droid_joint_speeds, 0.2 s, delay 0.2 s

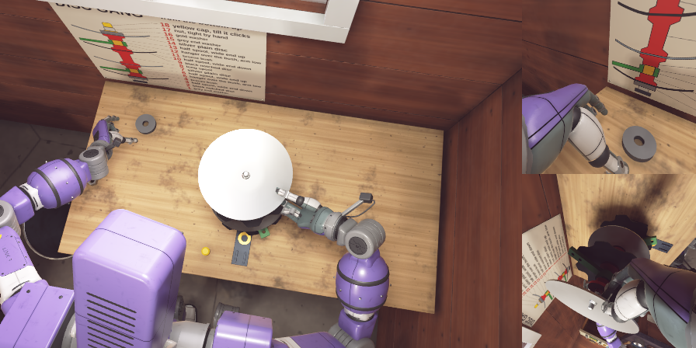R joints 34 48 20 119 108 -85 138, 439 -212 372, 33 93 18, 5 17 -98, 3, tips 17 47 122, 24 64 125, 7 66 125, -10 43 56. L joints 89 54 -95 84 13 -40 140, 631 310 66, 44 -36 -82, -64 -77 0, 57, tips 15 2 124, 15 -96 125, 6 -44 74, -10 -41 66. Torso joints 393. Base. Camera 219 -202 1349, 25 4 -97, 17 -99 0

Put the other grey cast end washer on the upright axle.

[-0.07, 0.08, -0.07, 0.00, -0.12, -0.03, -0.03, 1.00, 0.000, 0.000, 0.000, 0.000, 0.000, 0.000, 0.000, 0.000, 0.000, 0.000, 0.000, 0.000, -0.06, -0.40, 0.05, -0.49, 0.01, 0.08, -0.03, 0.46, 0.000, -0.020, 0.005, 0.000, 0.020, 0.005, 0.000, 0.000, 0.000, 0.000, 0.000, 0.000, 0.000, 0.000, 0.000, 0.00]
